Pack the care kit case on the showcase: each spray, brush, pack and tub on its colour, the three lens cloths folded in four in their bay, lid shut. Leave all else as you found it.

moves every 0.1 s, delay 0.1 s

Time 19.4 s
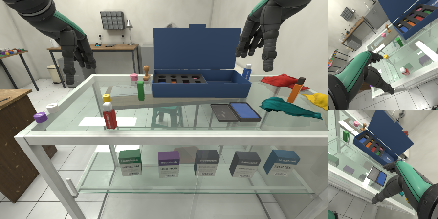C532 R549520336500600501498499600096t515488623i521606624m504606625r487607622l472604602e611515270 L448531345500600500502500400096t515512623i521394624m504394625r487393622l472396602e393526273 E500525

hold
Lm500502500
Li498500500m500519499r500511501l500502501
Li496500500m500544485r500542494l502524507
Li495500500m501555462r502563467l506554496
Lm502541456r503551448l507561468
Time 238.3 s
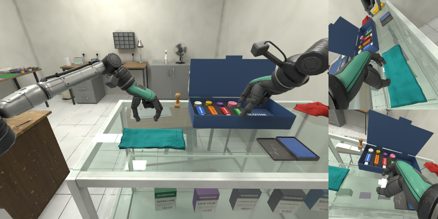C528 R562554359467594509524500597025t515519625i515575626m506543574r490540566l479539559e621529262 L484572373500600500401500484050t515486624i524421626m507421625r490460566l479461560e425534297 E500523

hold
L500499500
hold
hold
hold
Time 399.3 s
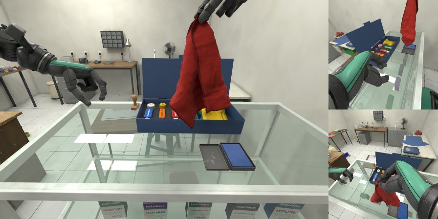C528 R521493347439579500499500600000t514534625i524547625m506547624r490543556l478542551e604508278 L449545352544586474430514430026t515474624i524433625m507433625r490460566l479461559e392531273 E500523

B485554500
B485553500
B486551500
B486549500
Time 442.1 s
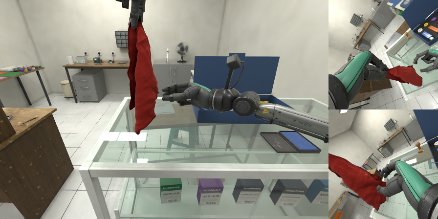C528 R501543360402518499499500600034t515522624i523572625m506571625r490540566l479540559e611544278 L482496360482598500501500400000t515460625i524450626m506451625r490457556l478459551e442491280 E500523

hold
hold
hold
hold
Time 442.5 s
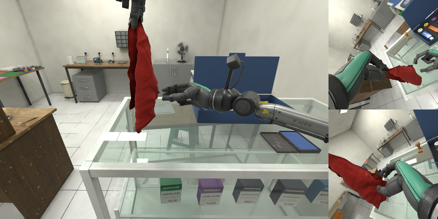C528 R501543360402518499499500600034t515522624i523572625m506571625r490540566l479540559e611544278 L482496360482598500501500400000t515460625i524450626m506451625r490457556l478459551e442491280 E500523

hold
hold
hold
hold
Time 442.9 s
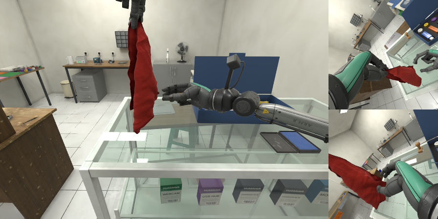C528 R501543360402518499499500600034t515522624i523572625m506571625r490540566l479540559e611544278 L482496360482598500501500400000t515460625i524450626m506451625r490457556l478459551e442491280 E500523

hold
hold
hold
hold
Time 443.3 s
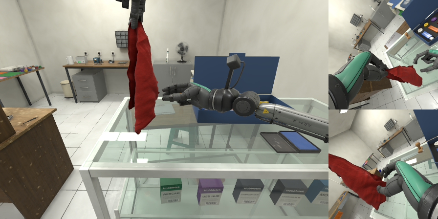C528 R501543360402518499499500600034t515522624i523572625m506571625r490540566l479540559e611544278 L482496360482598500501500400000t515460625i524450626m506451625r490457556l478459551e442491280 E500523

hold
hold
hold
hold
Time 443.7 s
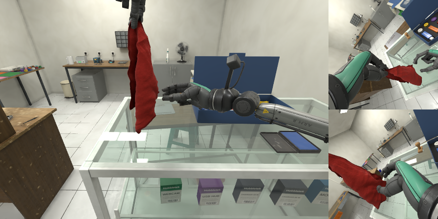C528 R501543360402518499499500600034t515522624i523572625m506571625r490540566l479540559e611544278 L482496360482598500501500400000t515460625i524450626m506451625r490457556l478459551e442491280 E500523

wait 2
R500499500 L500499500500501500500
R500499500499500499500 L500499500500503500500
R500498499498499499500 L500500499500505500500
R501498499497499499500 L500500499500506500500
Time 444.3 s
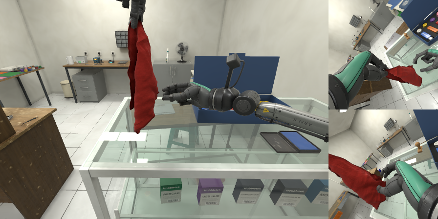C528 R501543359402518498498502600034t515522624i523572625m506571625r490540566l479540559e611544278 L482495360482598500497500400000t515460625i524450626m506451625r490457556l478459551e441491280 E500523

R501498499496499499500 L500499499500507500500
R501498498496499499500 L500499500501508500500
R501498498496499499500 L500499500501509500500
R501497499496499499500 L500500499500509500500
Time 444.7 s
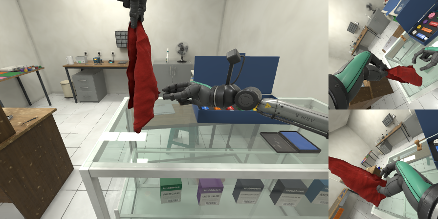C528 R502543359402520495497508600034t515522624i523572625m506571625r490540566l479540559e611544278 L482495360482598503485501401000t515460625i524450626m506451625r490457556l478459551e438491281 E500523

R501497499495499499500 L499500499499509500500e494500499
R500497499495499499500 L500500499500509500500
R501497498495499499500 L500499499500509500500
R501498498496499498500 L500499500500509500500
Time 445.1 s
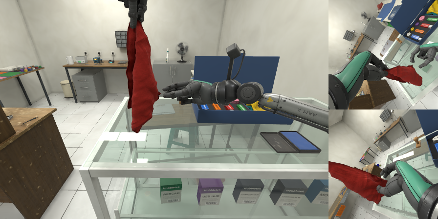C528 R502541358402521493496515599034t515522624i523572625m506571625r490540566l479540559e610543279 L482495360483598505472500404000t515460625i524450626m506451625r490457556l478459551e435492281 E500523

R501498499496499498500 L500500500500509500500
R500497499496499499500 L500500500500509500500
R500497499495499499500 L499500499500510499500
R501497498495498498500 L499499499500510499500
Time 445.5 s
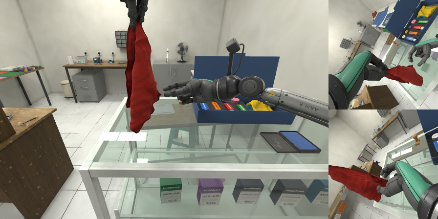C528 R503541358403522490495521598034t515522624i523572625m506571625r490540566l479540559e610542279 L482495360484598508459500409000t515460625i524450626m506451625r490457556l478459551e432493281 E500523

R501497498496498498500 L499499499500509500500
R501498498496499499500 L500499500500509500500
R501498499495499499500 L500500500500509500500
R501497499495499499500 L500500499500509500500
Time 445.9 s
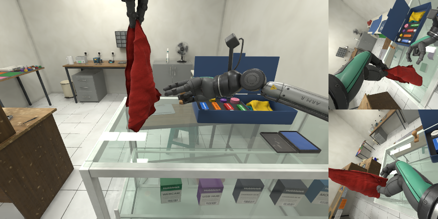C528 R503540357404524486493529596034t515522624i523572625m506571625r490540566l479540559e609541280 L482495360485598510446500416000t515460625i524450625m506451625r490457556l478459551e431495282 E500523

R500497499496499499500 L500500499500509500500
R500498498496499499500 L500500500500509500500
R501498498495499498500 L500499500500509500500
R502497499495499498500 L500499499500509500500
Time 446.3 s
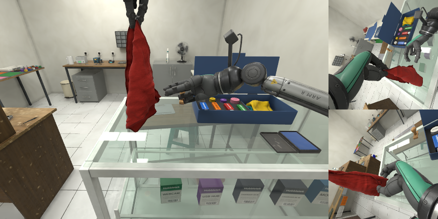C528 R503539356405525483492534594034t515522624i523572625m506571625r490540566l479540559e609540280 L482495360486598512437500423000t515460625i524450625m506451625r490457556l478459551e430496283 E500523

R501497499496499499500 L500500499500509500500
R500497499496498499500 L500500499500509500500
R500498499496499499500 L500500500500508500500
R500498499497499499500 L500499500500506500500
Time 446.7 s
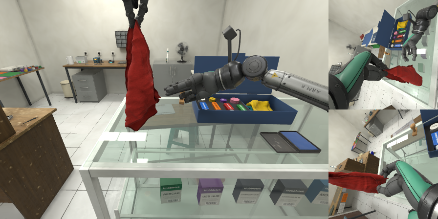C528 R504538356405525480492540591034t515522624i523572625m506571625r490540566l479540559e608539281 L482496360488598513427500431000t515460625i524451625m506451625r490457556l478459551e430498284 E500523

R501499499498499499500 L500499499500505500500e501498499
L500499499500504500500
R501499499499500500500
R500499499
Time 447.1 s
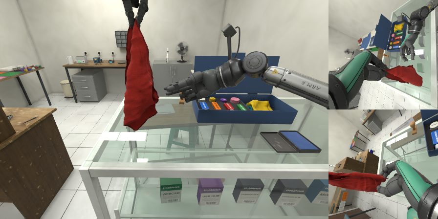C528 R504538356406526479491542590034t515522624i523572625m506571625r490540566l479540559e607538282 L482495360489598514423500436000t515460625i524451625m506451625r490457556l478459551e430497284 E500523

R500500500
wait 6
R497500499
R494501499
R491501498
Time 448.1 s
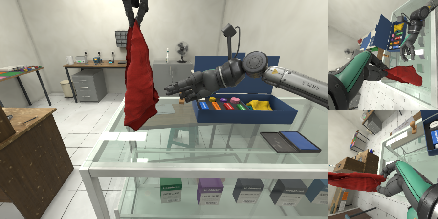C528 R503538356406525479491543590034t515522624i523572625m506571625r490540566l479540559e607538282 L482495360489598514424500436000t515460625i524451625m506451625r490457556l478459551e430497284 E500523

R489502498e496494503
R486502498e495494504
R485502497e494496505
R486503497e495501505
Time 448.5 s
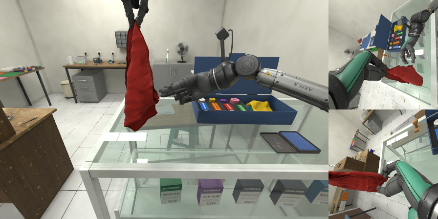C528 R498540355406526478491543590034t515522624i523572625m506571625r490540566l479540559e605537284 L482496360489598514424500436000t515460625i524451625m506451625r490457556l478459551e430497284 E500523

R488501498e495499504
R491502499
R493500499
hold
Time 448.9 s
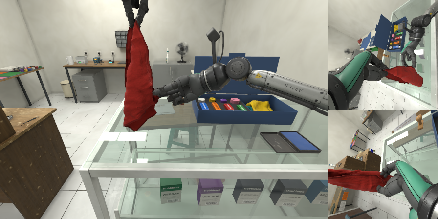C528 R493541354406526479491543590034t515522624i523572625m506571625r490540566l479540559e603537285 L482496360489598514424500436000t515460625i524451625m506451625r490457556l478459551e430497284 E500523

hold
R500499500
hold
hold
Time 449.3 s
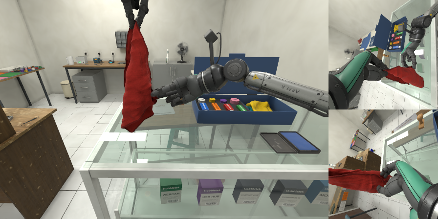C528 R493541354406526479491543590034t515522624i523572625m506571625r490540566l479540559e603537285 L482496360489598514424500436000t515460625i524451625m506451625r490457556l478459551e430497284 E500523

hold
hold
hold
hold
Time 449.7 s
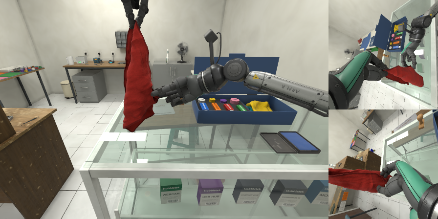C528 R493541354406526479491542590034t515522624i523572625m506571625r490540566l479540559e603537285 L482496360489598514424500436000t515460625i524451625m506451625r490457556l478459551e430497284 E500523

hold
hold
hold
hold
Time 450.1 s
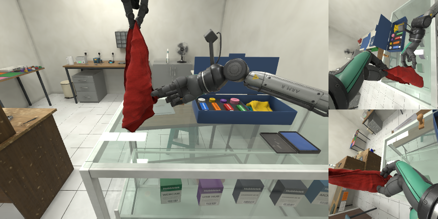C528 R493541354406526479491542590034t515522624i523572625m506571625r490540566l479540559e603537285 L482496360489598514424500436000t515460625i524451625m506451625r490457556l478459551e430497284 E500523

hold
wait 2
Rt500501500i501499500m500499500
Rt500505500i501495500m500495500
Ri500495500
